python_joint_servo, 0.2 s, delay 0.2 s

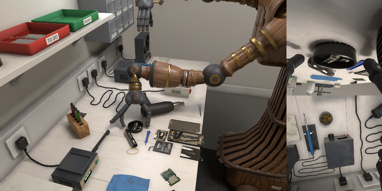R joints 90 -20 19 8 -110 -65, 703 30 1071, -7 12 -99, 3 99 12, 126, tips 0 -75 145, 23 74 147, 0 74 147, -23 74 147. L joints 43 11 52 -31 -100 7, 634 485 773, -17 60 -78, -95 -31 -3, 88, tips 0 54 145, 23 -103 129, 0 -52 146, -23 -103 129. Torso joints 677. Camera 370 1184 1402, 26 -80 -54, -96 -29 -3
right.servo_j([1.565, -0.357, 0.337, 0.141, -1.925, -1.137])
right.gripper.move(0.126)
right.move_thumb(0.000, -0.075, 0.145)
right.move_index(0.023, 0.074, 0.147)
right.move_middle(0.000, 0.074, 0.147)
right.move_ring(-0.023, 0.074, 0.147)
left.servo_j([0.744, 0.185, 0.912, -0.538, -1.742, 0.121])
left.gripper.move(0.088)
left.move_thumb(0.000, 0.054, 0.145)
left.move_index(0.023, -0.103, 0.129)
left.move_middle(0.000, -0.052, 0.146)
left.move_ring(-0.023, -0.103, 0.129)
torso.move(0.677)

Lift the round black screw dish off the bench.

right.servo_j([1.568, -0.357, 0.331, 0.142, -1.922, -1.137])
left.servo_j([0.746, 0.184, 0.889, -0.537, -1.724, 0.132])
left.gripper.move(0.089)
left.move_index(0.023, -0.105, 0.127)
left.move_middle(0.000, -0.053, 0.146)
left.move_ring(-0.023, -0.105, 0.127)
